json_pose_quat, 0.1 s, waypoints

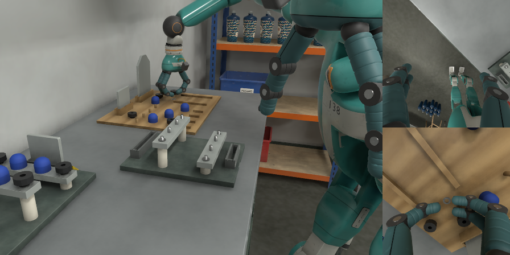R 324 -584 874, -1 0 -100, 98 22 -1, 19, tips 0 -18 130, 12 17 131, -12 17 131. L 508 232 1076, 0 0 -100, 0 -100 0, 126, tips 0 75 145, 12 -74 147, -12 -74 147. Base. Camera 736 435 1180, -40 -84 -36, -91 42 2
{"right": {"position": [0.324, -0.584, 0.874], "rotation": [0.001, -0.626, -0.780, 0.003], "gripper": 0.019, "thumb": [0.000, -0.018, 0.130], "index": [0.012, 0.017, 0.131], "middle": [-0.012, 0.017, 0.131]}, "left": {"position": [0.508, 0.232, 1.076], "rotation": [0.000, 1.000, 0.001, 0.000], "gripper": 0.126, "thumb": [0.000, 0.075, 0.145], "index": [0.012, -0.074, 0.147], "middle": [-0.012, -0.074, 0.147]}, "base": [0.000, 0.000, 0.000]}

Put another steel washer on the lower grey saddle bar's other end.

{"right": {"position": [0.324, -0.584, 0.864], "rotation": [0.001, -0.629, -0.777, 0.003], "index": [0.012, 0.018, 0.131]}, "left": {"position": [0.508, 0.231, 1.076]}, "base": [0.000, 0.000, 0.001]}
